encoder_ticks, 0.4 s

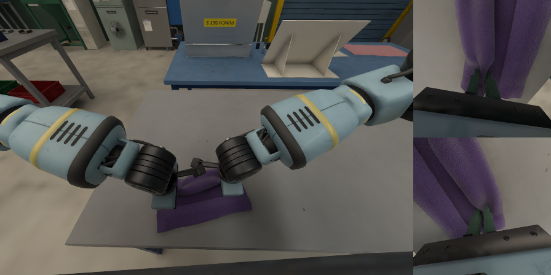R joints 135 21 -120 125 72 -66 17, 416 -74 26, 26 -1 -97, 97 1 26, 8. L joints 131 25 -115 129 73 -71 17, 388 86 27, 20 0 -98, -98 0 -20, 14. Torso joints 369. Base. Head -3 48. Camera 206 -4 469, 67 -3 -74, -5 -100 0
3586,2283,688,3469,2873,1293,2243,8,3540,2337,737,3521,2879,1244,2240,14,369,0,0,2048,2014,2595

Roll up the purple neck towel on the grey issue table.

3591,2294,703,3452,2943,1295,2188,7,3550,2344,744,3500,2923,1252,2199,7,377,0,0,2048,2014,2595
